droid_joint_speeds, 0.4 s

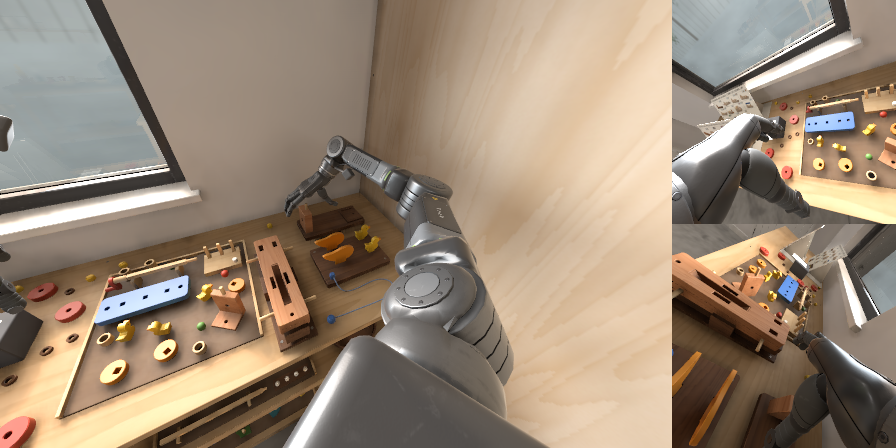R joints 53 72 -43 61 111 -82 -73, 449 -542 162, 0 0 -100, 58 82 0, 96, tips 14 -36 106, 21 130 107, 4 129 109, -13 127 107, -30 122 87. L joints 96 15 -61 98 60 -111 69, 475 13 393, 0 0 -100, -100 0 0, 96, tips 15 12 123, 21 -106 124, 4 -106 125, -13 -107 122, -28 -104 102. Torso joints 323. Base. Head -56 39. Camera 50 -74 624, 42 -64 -65, -83 -56 2

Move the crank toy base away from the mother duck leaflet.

[0.07, -0.04, 0.00, -0.04, -0.07, 0.04, 0.14, 0.00, 0.001, 0.010, 0.011, 0.000, -0.018, 0.015, 0.000, -0.016, 0.012, 0.000, -0.013, 0.013, 0.003, -0.011, 0.012, 0.00, 0.00, 0.00, 0.00, 0.00, 0.00, 0.00, 0.00, 0.000, 0.000, 0.000, 0.000, 0.000, 0.000, 0.000, 0.000, 0.000, 0.000, 0.000, 0.000, 0.000, 0.000, 0.000, 0.000, 0.000, 0.000, 0.000, 0.00, 0.00]
